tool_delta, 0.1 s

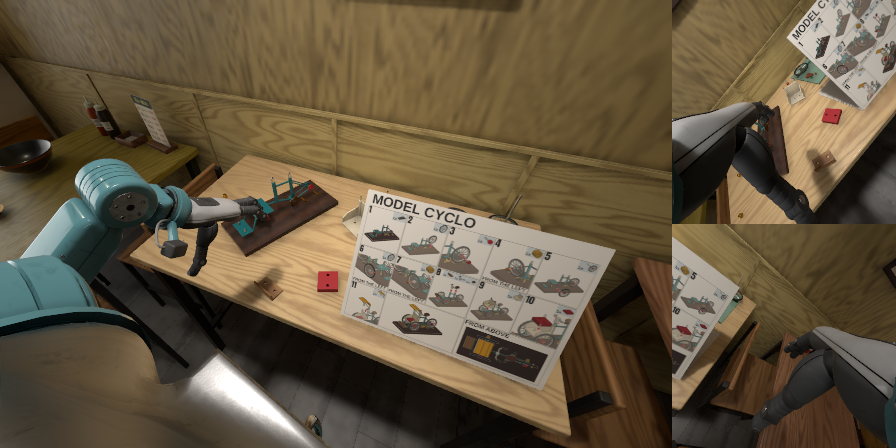R 542 333 87, 0 100 0, 56 0 83, 96, tips 15 -12 123, 21 106 124, 4 106 125. L -200 416 348, 0 100 0, -56 0 -83, 96, tips 15 36 106, 21 -130 107, 4 -131 108. Base. Head 34 46. Camera 651, 0 71 70, 100 0 0

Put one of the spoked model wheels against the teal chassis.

R501501500500500500500 L499499501500500500500t500500501i500500500m500500500 B512517469
